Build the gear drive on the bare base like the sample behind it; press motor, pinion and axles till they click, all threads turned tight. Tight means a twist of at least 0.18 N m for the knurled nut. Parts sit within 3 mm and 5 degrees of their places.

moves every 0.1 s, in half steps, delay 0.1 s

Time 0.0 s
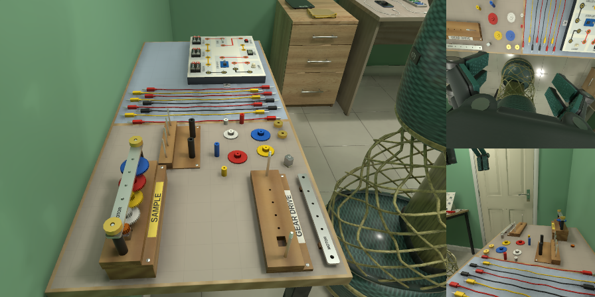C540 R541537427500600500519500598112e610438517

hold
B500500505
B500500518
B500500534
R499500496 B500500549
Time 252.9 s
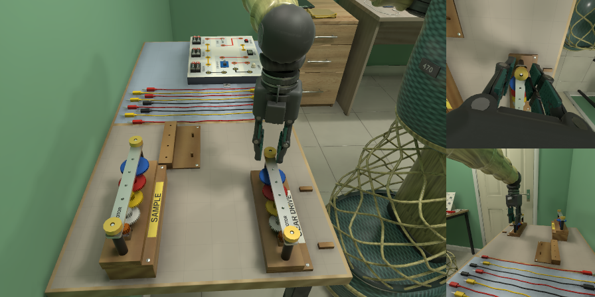C540 R526599367500600500598500483031e521529487

R500500500500500500500
hold
R501500498500504500486
R501498498500538500500e500498500
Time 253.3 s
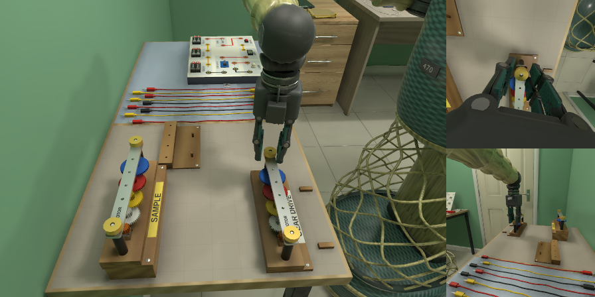C540 R526599367500600500598500482026e521529487

R500498500500578500500e501492498
R500498500500598500500e503486497
R500498500500602500500
R500498500500602500494e504478495
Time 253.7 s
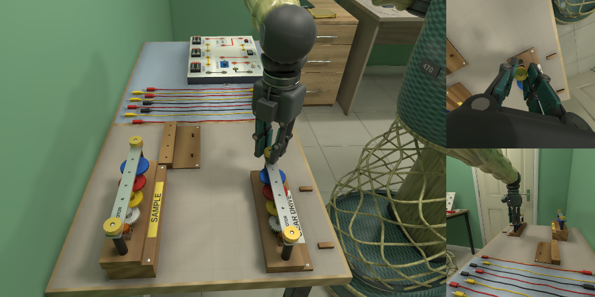C540 R526599367500600500566500424022e521526487

R500498500501602498500e503486497
R500498500501600498500e503484497
R500498500500600500500e504480498
R500498500500586500500
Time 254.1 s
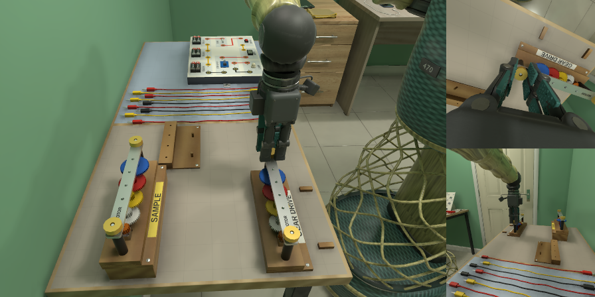C540 R526599367500600500494500400021e522522486

R500498500500560500500e503488500
R500498500500540500500
R500498500500534500500
R500498500500532500500e501494498
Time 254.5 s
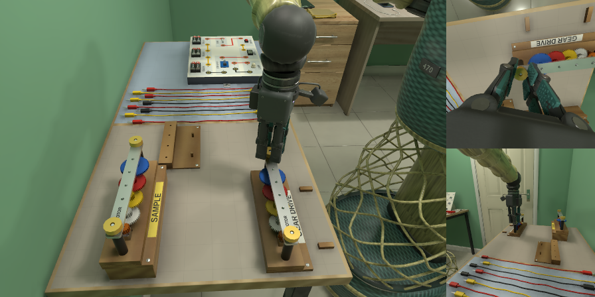C540 R526599367500600500458500409021e523520486

R500498500500532500500
R500498500500542500500e501494498
R500498500500568500500
R500498500500590500500e505478497
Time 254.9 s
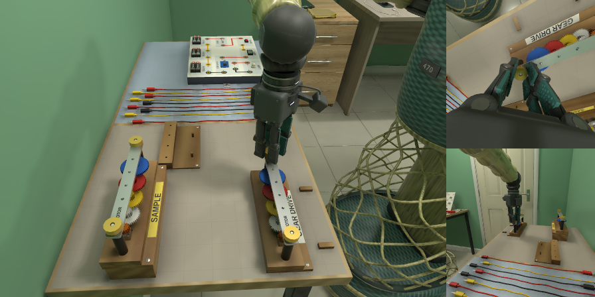C540 R526599367500600500428500430021e523518486

R500498500500598500500e506476492
R500498500500600500500e508472491
R500498500500602500500e508474491
R500498500501602498500e508474491
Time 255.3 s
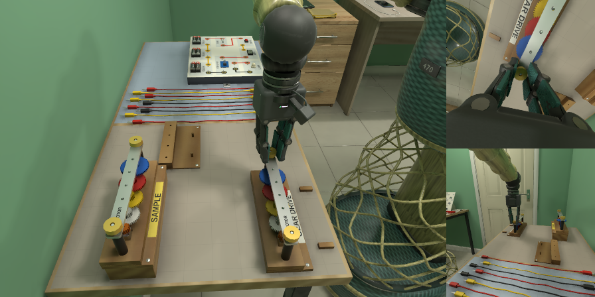C540 R526599367500600500400500500021e524513485

R500498500501600498500e509470492
R500498500500600500500e509472492
R500498500500602500500
R500498500500600500500e512468489
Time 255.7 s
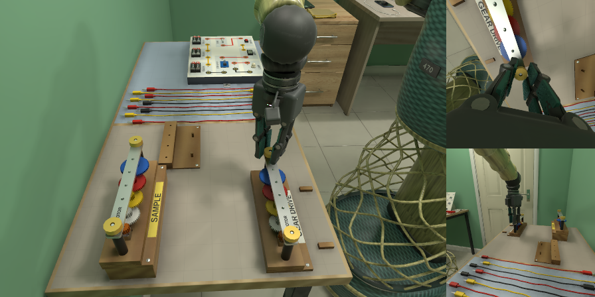C540 R526599367500600500428500569021e527506483

R501498498500580500500
R501498498500554500500e505484494
R501498498500538500500
R500498500500534500500
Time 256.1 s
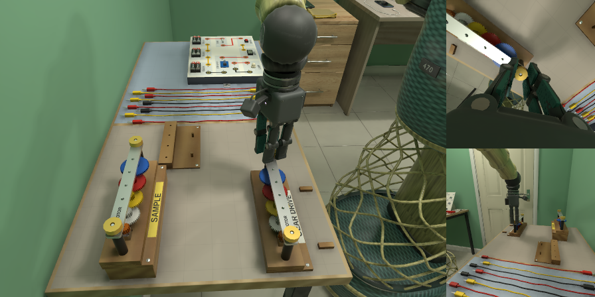C540 R526599367500600500468500595021e528502481

R500498500500534500500
R501498498500534500500e504492495
R501498498500554500500
R501498498498582499500e512472489
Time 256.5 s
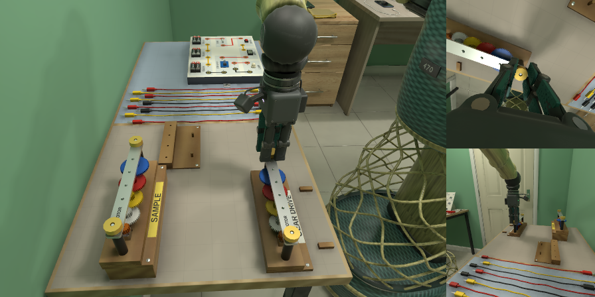C540 R526599367500600500500500600021e530498480

R501498498500600500500e515466484
R501498498500606500500
R501498498498606499500e522458479
R501498498500604500500e521462481
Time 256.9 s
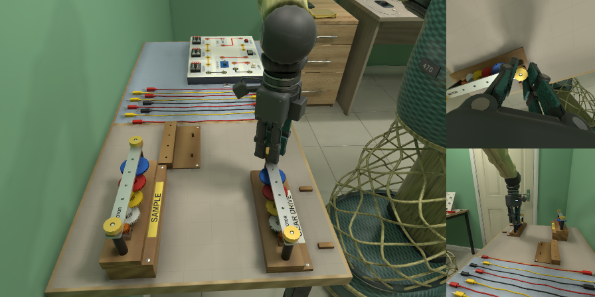C540 R526599367500600500570500571021e534490476

R501498498500582500500
R501498498500544500510
R501498498500488500509e496508505
R500498500500432500500
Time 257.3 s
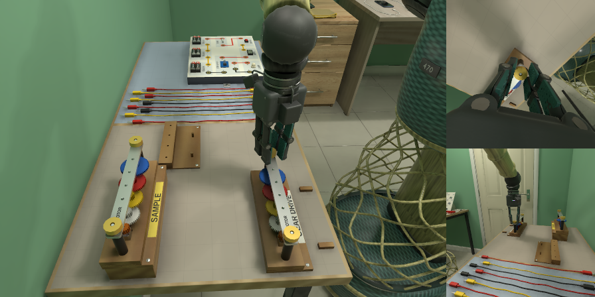C540 R526599367500600500589500546031e536486474

R499500502500402500500e475544524
R500500500500394500500e474548523
R500502500500394500500e478544518
R500500500502396501500e480540518
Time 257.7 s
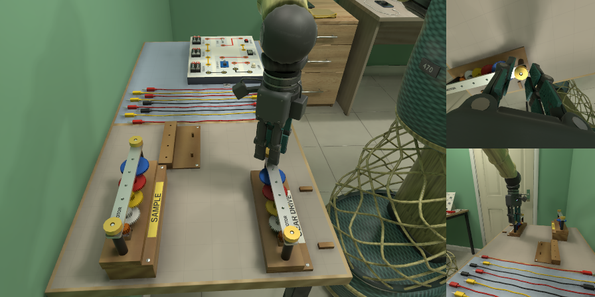C540 R526599367500600500531500595030e531495479

R500500500502396501500
R500500500500394500500e486538514
R500500500500394500500e485542516
R500500500500398500500
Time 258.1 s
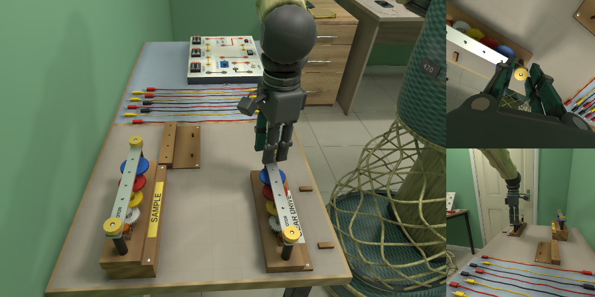C540 R526599367500600500453500589030e527504482

R500500500499398502500e490530510
R501500498499398502500e488536511
R500500500500400500500e490532510
R499500502502400501500e491528505
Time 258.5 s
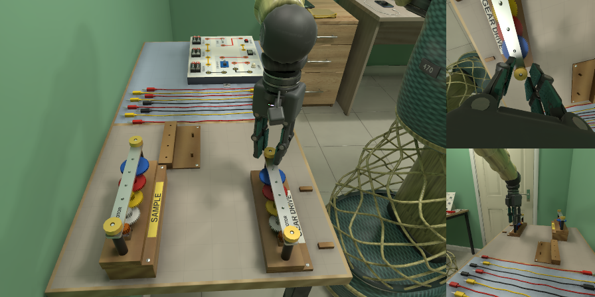C540 R526599367500600500405500531030e525511484

R500500500502400501500
R501500498500400500500e493526505
R501500498500398500500e492530506
R499500502500400500500e493526505
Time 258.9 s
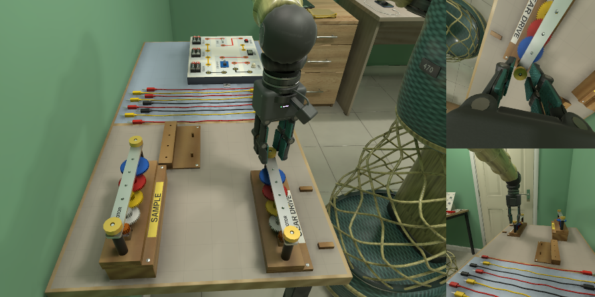C540 R526599367500600500411500455030e523516485

R500500500500400500500e495520506
R501500498499398502500e495524503
R501500498499400502500e495522503
R500500500500400500500e496520502
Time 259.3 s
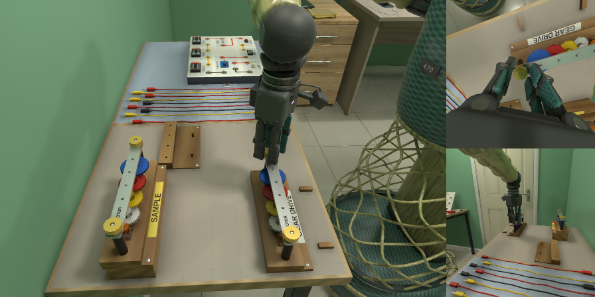C540 R526599367500600500467500406030e522521486

R500500500502400501500e496520502
R502500501502398501500
R500500500500398500500e496520505
R500500500500400500500
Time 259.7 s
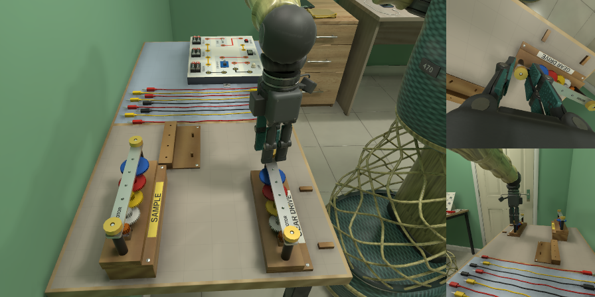C540 R526599367500600500542500409030e521525487

R500500500500400500500e496520505
R501498498499398502500
R500500500500400500500e497518503
R500500500500426500500
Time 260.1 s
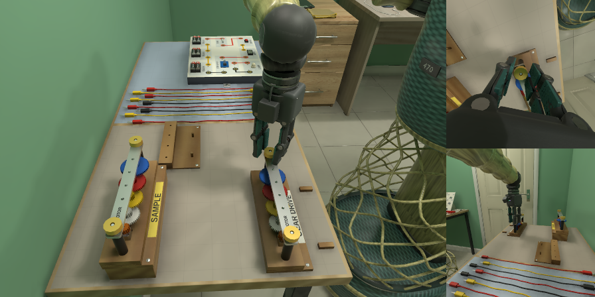C540 R526599367500600500593500464030e521529487

R500500500500468500500
hold
hold
R500500500500506500487
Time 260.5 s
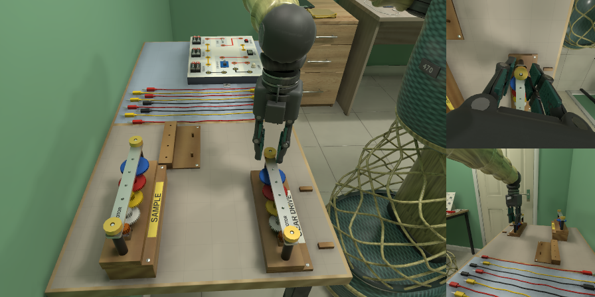C540 R526599367500600500597500478030e521529487

R500500500500542500500e500498500
R501500498500580500500e501490498
R500500500500598500500e503484497
R500500500500602500500e503484500
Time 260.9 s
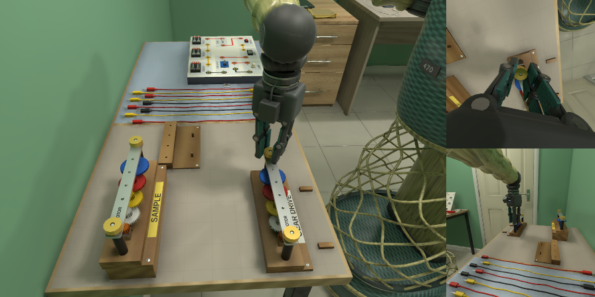C540 R526599367500600500574500433022e521527487

R500500500500600500495e503484500
R500500500500600500500e503484500
R500500500500600500500
R500500500500600500500e504480498
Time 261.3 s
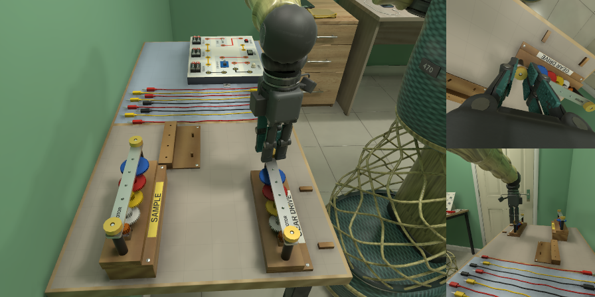C540 R526599367500600500507500400022e522523486

R498500499500600500500
R498500499498600499500e504482495
R500500500500600500500e503486500
R500500500500600500500
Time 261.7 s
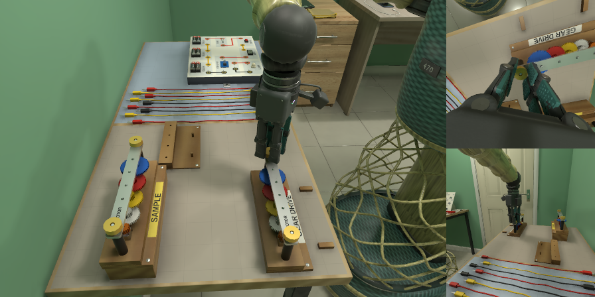C540 R526599367500600500436500423021e523519486

R500500500500600500500e505478497
R500500500500600500500
R498500499500600500500e506474492
R498500499501600498500
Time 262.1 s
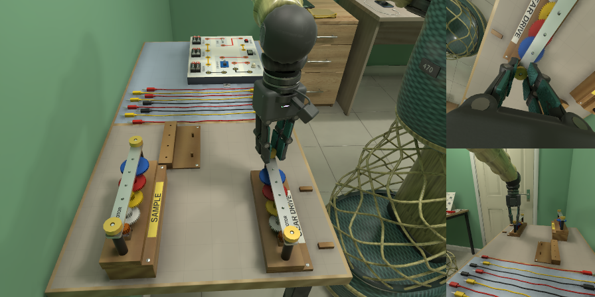C540 R526599367500600500401500488021e524514485

R498500499501600498500e508474494
R500500500500600500500e507478495
R500500500500600500500
R500500500500602500500e510468490
